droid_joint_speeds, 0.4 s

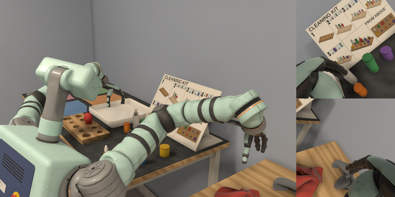R joints 126 13 84 102 -18 -138 -28, 527 -439 1033, 0 0 -100, 100 0 0, 81, tips 13 -10 103, 18 89 104, 3 90 105. L joints 83 80 -35 90 114 -91 53, 636 316 977, -3 -17 -99, -99 15 0, 66, tips 13 0 104, 18 -79 105, 3 -79 105. Torso joints 105. Base. Camera -238 -751 1461, 68 66 -32, 70 -72 0

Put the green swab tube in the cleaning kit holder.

[0.00, 0.00, 0.00, 0.00, 0.00, 0.00, 0.00, 0.00, 0.000, 0.000, 0.000, 0.000, 0.000, 0.000, 0.000, 0.000, 0.000, 0.65, -0.22, -0.60, -0.03, -0.06, -0.07, 0.05, 0.18, 0.000, 0.000, 0.000, 0.000, 0.000, 0.000, 0.000, 0.000, 0.000, 0.001, 0.000, 0.000, 0.000]
